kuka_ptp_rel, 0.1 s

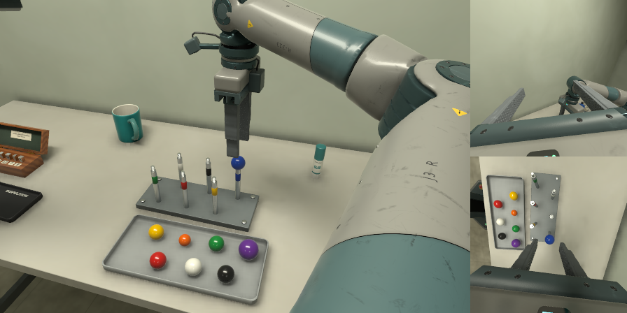R joints 93 23 -81 84 -89 101 156, 667 -98 172, 0 -1 -100, 100 -6 0, 57. L joints 64 28 -17 133 -129 84 47, 616 110 471, 79 -61 -10, -56 -77 29, 128. Torso joints 677. Camera 120 -243 529, 79 22 -57, 27 -96 1

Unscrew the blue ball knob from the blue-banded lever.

R: PTP_REL {A1 -0.67, A2 0.09, A3 -0.27, A4 0.23, A5 -0.54, A6 -0.61, A7 0.69}
R: GRIP(53.0)
